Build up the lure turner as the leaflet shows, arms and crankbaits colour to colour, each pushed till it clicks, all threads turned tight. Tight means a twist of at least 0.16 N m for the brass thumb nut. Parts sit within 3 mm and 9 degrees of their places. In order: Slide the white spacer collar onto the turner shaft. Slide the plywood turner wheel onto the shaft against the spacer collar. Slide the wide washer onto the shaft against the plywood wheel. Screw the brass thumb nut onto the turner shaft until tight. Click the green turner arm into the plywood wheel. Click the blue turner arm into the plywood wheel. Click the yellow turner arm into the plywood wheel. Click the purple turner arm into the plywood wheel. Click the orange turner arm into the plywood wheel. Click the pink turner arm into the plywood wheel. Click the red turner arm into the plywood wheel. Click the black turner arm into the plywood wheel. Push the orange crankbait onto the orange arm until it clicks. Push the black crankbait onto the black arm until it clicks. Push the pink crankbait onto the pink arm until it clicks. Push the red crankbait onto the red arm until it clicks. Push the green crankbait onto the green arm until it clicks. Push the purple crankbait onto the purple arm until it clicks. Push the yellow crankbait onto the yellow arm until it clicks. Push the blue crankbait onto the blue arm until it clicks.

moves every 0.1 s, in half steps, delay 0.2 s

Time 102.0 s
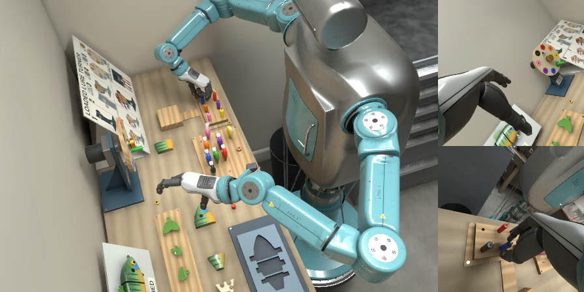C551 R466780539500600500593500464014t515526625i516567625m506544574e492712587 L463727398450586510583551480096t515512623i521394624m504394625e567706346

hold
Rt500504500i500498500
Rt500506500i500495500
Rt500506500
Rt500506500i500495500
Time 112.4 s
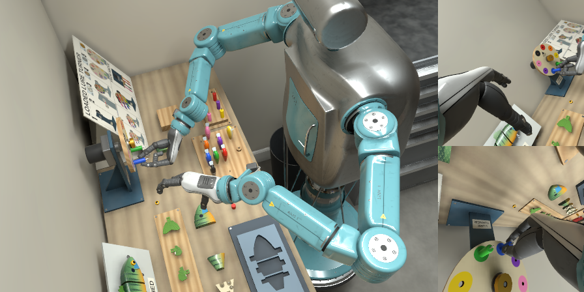C551 R425759453405502468524571433001t515536625i516559625m507545562e478729552 L463727398450586510583551480096t515512623i521394624m504394625e567707346

R480498498t503527488i505473487
R476498496
R472498497
R469498497
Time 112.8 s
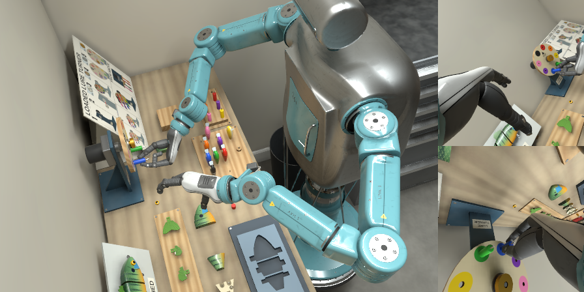C551 R425759452406502467524571433000t516537624i516558625m507545563e478729551 L464727398449586510583552480096t515512623i521394624m504394625e567707346

R469498497
hold
hold
R475498497500502503500
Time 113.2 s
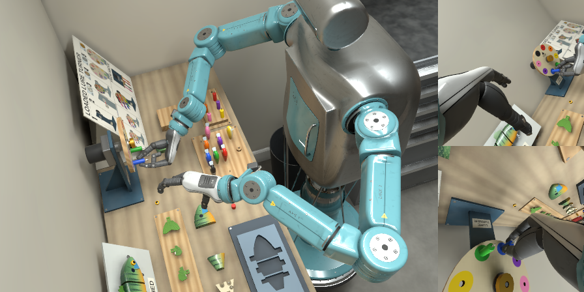C551 R424759452406502467525570433000t515538624i517559625m507545563e478729551 L464727398449586510583552480096t515512623i521394624m504394625e567707346

R477498498
Ri503481490m500500501
Rt504521490m500499501
hold
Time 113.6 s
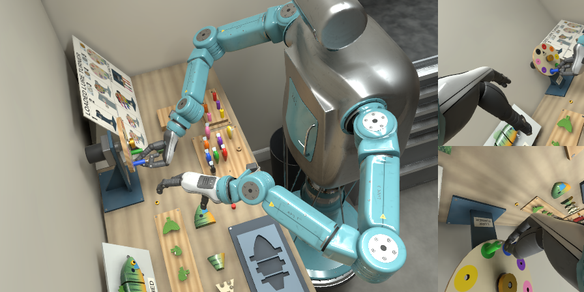C551 R422759452406501467524571433000t514543622i518551623m507546562e478729550 L463727398450586510583551480096t515512623i521394624m504394625e567707345

hold
Ri504480490
hold
Rt504516492i503484492m500501499
